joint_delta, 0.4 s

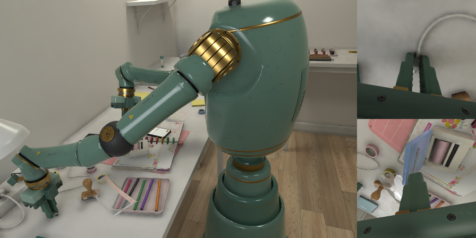R joints 53 -10 -48 72 79 -114 -55, 475 121 882, -2 35 -94, -54 -79 -29, 0. L joints 51 37 -30 40 76 -94 -159, 532 494 752, 0 0 -100, 8 -100 0, 11. Torso joints 327. Base. Camera -140 864 1382, 40 -79 -46, -91 -41 -7

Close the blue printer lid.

R531472446439380615332500 L498501500503500501502489 B500500500
